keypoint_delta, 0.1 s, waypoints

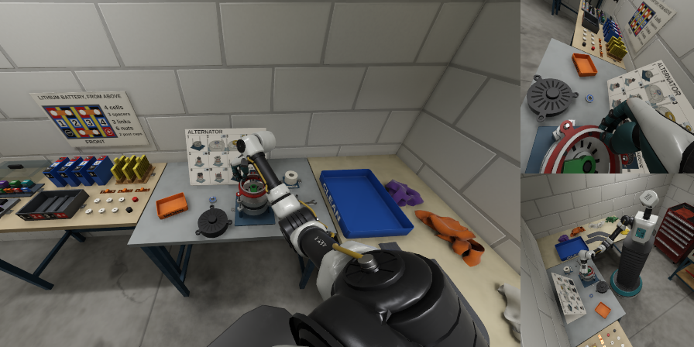R -78 552 587, 6 100 -3, -89 7 46, 0, tips 15 41 124, 24 53 125, 6 53 124, -10 42 57, -22 41 52. Base. Head -37 41. Camera 733, 0 66 75, 100 0 0

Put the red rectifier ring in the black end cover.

R499468498499501501499501501t508545467i493474486m498477485r500499501l500499501 B500499500
